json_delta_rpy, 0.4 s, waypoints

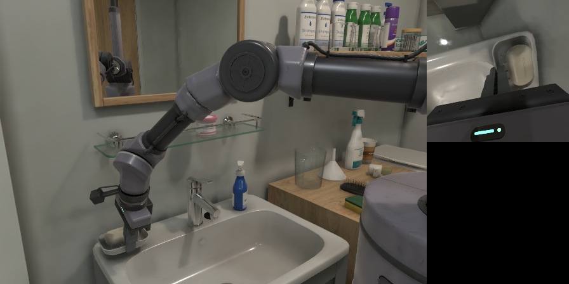R 343 -598 42, 0 -33 -94, -1 -94 33, 3. Camera 584 116 500, -56 -79 -25, -81 58 -1

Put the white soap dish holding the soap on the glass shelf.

{"arm": {"position": {"x": -24.9, "y": 84.5, "z": 125.7}, "rotation": {"roll": 0.4, "pitch": -0.2, "yaw": 0.1}, "grip": 0.00}}
